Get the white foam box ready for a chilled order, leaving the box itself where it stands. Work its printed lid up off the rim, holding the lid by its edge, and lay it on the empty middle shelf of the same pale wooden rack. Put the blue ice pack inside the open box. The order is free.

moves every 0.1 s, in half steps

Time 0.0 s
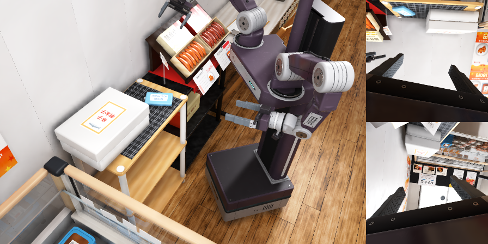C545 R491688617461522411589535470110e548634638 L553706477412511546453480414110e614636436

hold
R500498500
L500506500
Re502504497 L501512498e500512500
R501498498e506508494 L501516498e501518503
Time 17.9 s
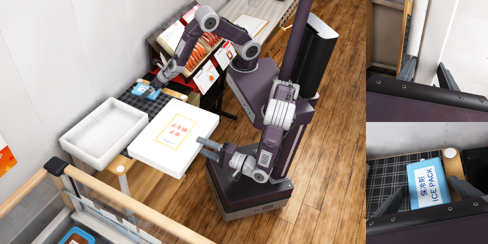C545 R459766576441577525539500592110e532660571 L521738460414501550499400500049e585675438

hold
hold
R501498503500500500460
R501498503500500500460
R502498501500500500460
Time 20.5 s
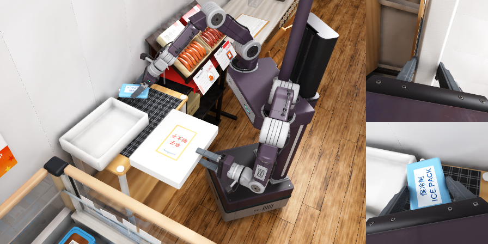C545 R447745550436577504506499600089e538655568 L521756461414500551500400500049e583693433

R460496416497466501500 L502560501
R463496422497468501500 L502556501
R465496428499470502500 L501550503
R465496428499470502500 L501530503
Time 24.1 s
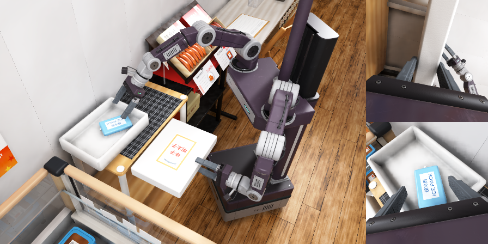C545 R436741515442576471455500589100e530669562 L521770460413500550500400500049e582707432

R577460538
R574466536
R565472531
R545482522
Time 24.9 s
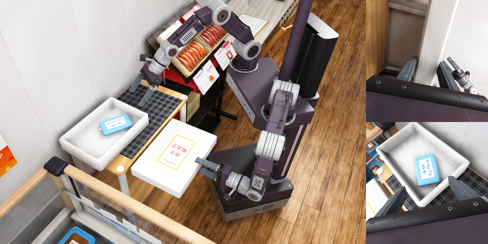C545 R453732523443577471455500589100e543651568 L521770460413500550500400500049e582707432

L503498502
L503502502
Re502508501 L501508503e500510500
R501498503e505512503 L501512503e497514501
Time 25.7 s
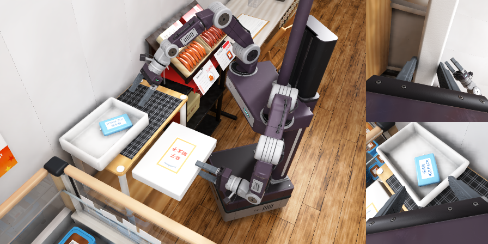C545 R453732524443577471455500589100e545655569 L521777460413500550500400500049e582713432

Re509526505 L501530503e499534502
Re509530505 L501534503e500536500
Re509532505 L502536501e500540500
Re509534505 L502538501e500542500
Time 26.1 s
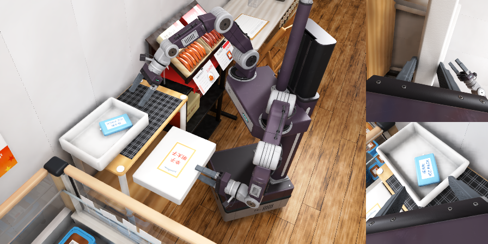C545 R453732524443577471455500589100e547661570 L521785460413500550500400500049e582721432

Re507534504 L500540500e500542500
Re507536504 L499542502e499544502
Re505536503 L501542503e500546500
Re505536503 L501542503e500546500
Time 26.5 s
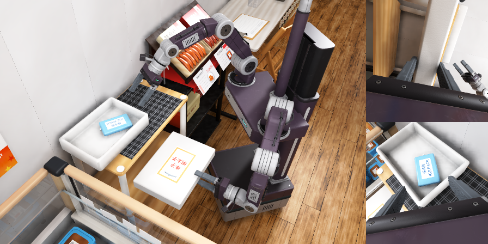C545 R453732524443577471455500589100e548668571 L521795461413500550500400500049e582730432

Re503536502 L502542501e500544500
Re503538502 L502542501e500544500
Re502540501 L502540501e500542500
Re502542501 L501538503e500540500
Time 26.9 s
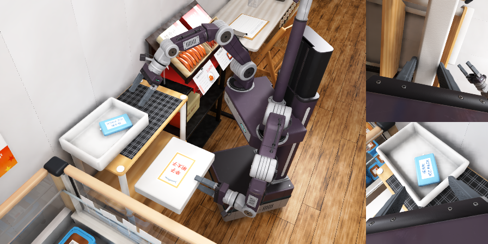C545 R453732524443577471455500589100e549676571 L521804460413500550500400500049e582740432

Re500542500 L501534503e500538500
Re498542499 L501532503e500534500
Re497542498 L502530501e500532500
Re497540498 L500526500e500530500
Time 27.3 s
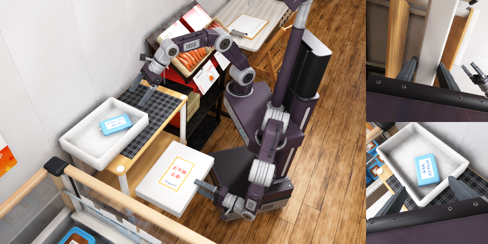C545 R453732524443577471455500589100e549685571 L521811461413500550500400500049e582747432

R502500501e497532498 L500522500e500526500
Re497524498 L501518503e500520500
L501512503
R501502503e498512499 L502508501e500512500
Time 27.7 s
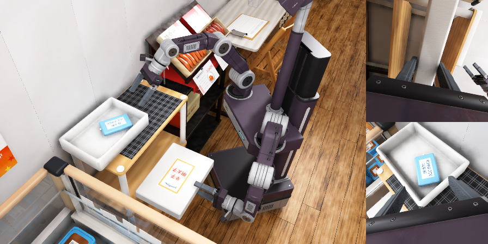C545 R453732523443577471455500589100e549690571 L521815461413500550500400500049e582752432

Re498510499 L502506501
hold
hold
R501498503
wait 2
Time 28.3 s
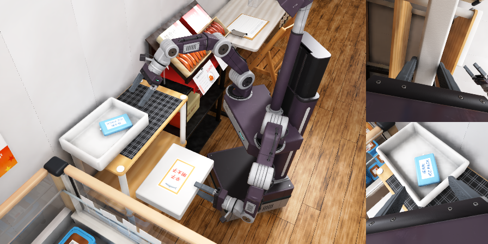C545 R453732524443577471455500589100e548692571 L521816460413500550500400500049e582753432

L500514532
L497530563
L475540573500502500500
L451542571
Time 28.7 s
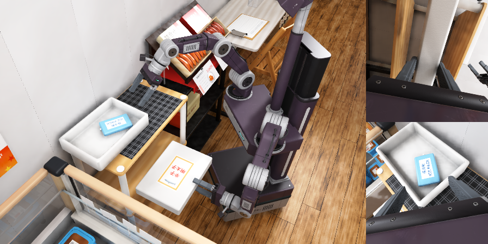C545 R453732524443577471455500589100e548692571 L518821471414500550500400500049e577758435

L438544571
L436544570
L434542569
L433542568
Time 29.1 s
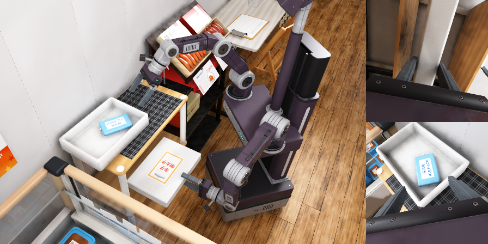C545 R453732524443577471455500589100e548692571 L504831486414499551500400499049e561768449

L433542568
L434542566
L431542562
L430542557
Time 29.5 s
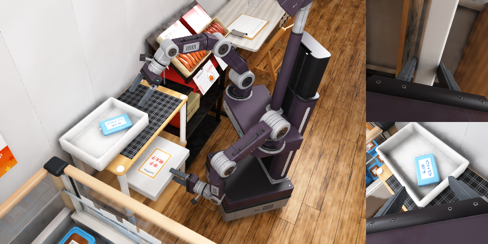C545 R453732524443577471455500589100e548692571 L489840500414499551500400499049e551778467

L443538541
L460532526
L480526512
L494522503
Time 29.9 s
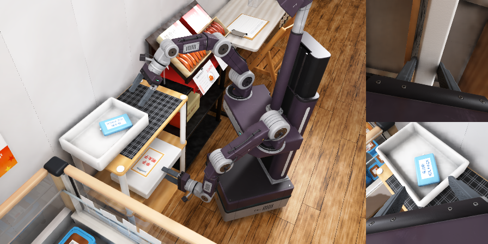C545 R453732524443577471455500589100e548692571 L480848506414500551500400500049e551786476

hold
L501502498
hold
hold
hold
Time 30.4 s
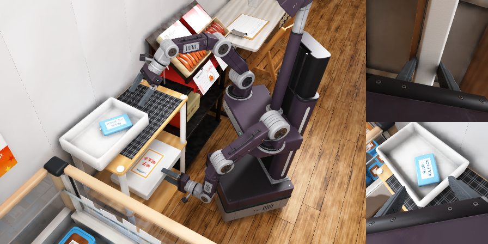C545 R453732524443577471455500589100e548692571 L479850506414500551500400500049e552788477

hold
hold
L500498500
hold
L500498500
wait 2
L500496500500500500540
L500496500500500500540
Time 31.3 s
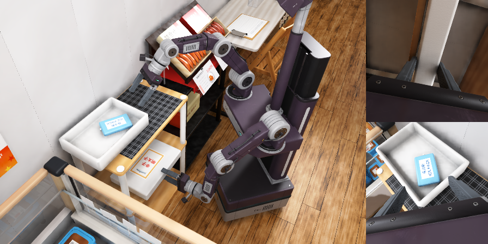C545 R453732524443577471455500589100e548692571 L479850506414500551500400500049e552788477

L502498501500500500540
L502500501499500502540
L502498501499500502526
hold
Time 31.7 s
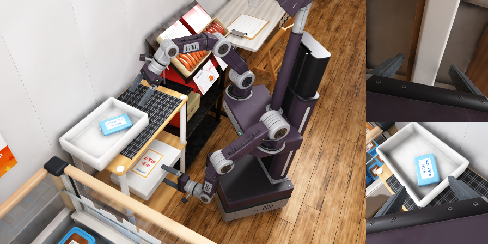C545 R453732524443577471455500589100e548692571 L479850506414500551500400500110e553788477

L500498500
hold
L512496495
L532492483
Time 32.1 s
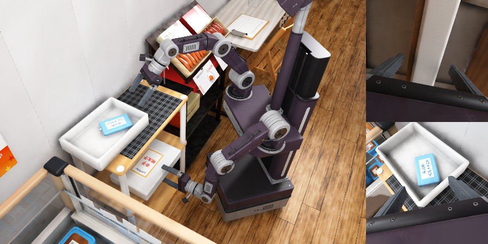C545 R453732524443577471455500589100e548692571 L481849505414500551500400500110e552788476

L535468478
L523432488500500500500
L504418500
L487430511
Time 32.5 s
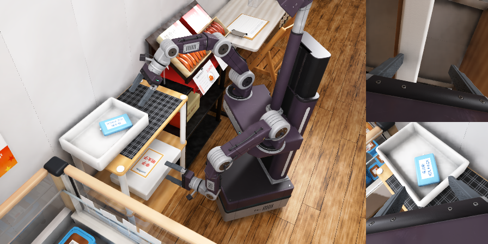C545 R453732524443577471455500589100e548692571 L485837503413501550499400501110e548775470

L471454518
L464478524
L461492524
L461498524
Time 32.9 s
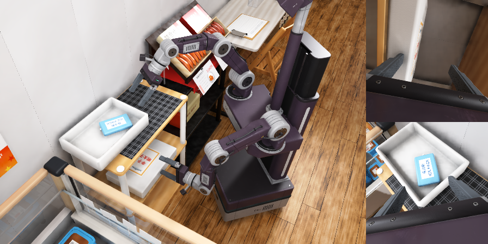C545 R453732524443577471455500589100e548692571 L476833508414500551500400500110e544770475

L464498524
L469500519
L486498508
L510496494
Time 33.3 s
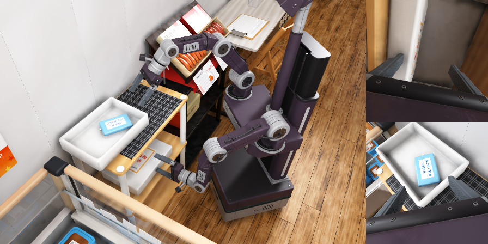C545 R453732524443577471455500589100e548692571 L472833511414500551500400500110e543771480

L537492479
L558488466
L574486457
L584484451
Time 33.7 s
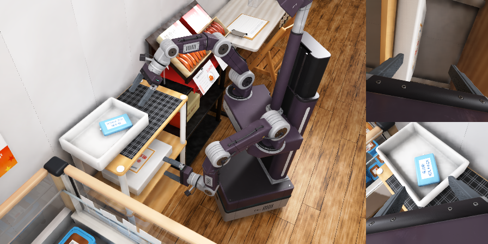C545 R453732524443577471455500589100e548692571 L485831503413501550500400501110e545767471

L582484452
L572486460
L551490474
L523494488
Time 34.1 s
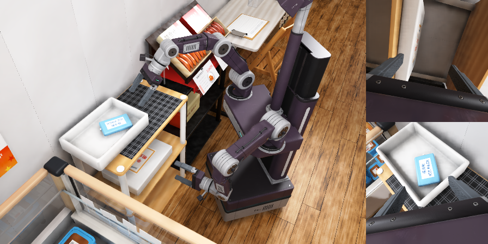C545 R453732524443577471455500589100e548692571 L498829495413500550500400500110e552765458

hold
L502498501
hold
hold
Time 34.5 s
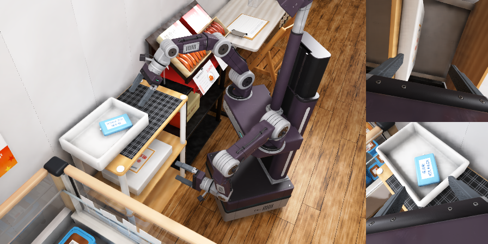C545 R453732524443577471455500589100e548692571 L498828495414500550500400500110e553765457

hold
hold
hold
hold
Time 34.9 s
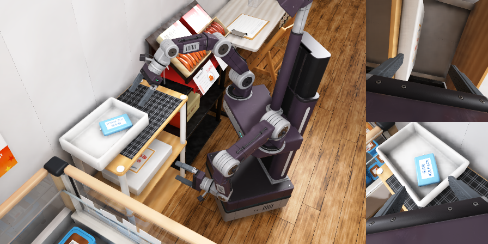C545 R453732524443577471455500589100e548692571 L498828495414500551500400500110e553765457

hold
hold
hold
hold
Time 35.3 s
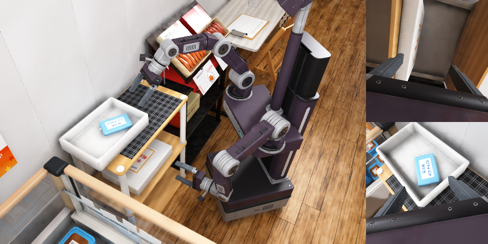C545 R453732524443577471455500589100e548692571 L498828495414500551500400500110e553765457

done
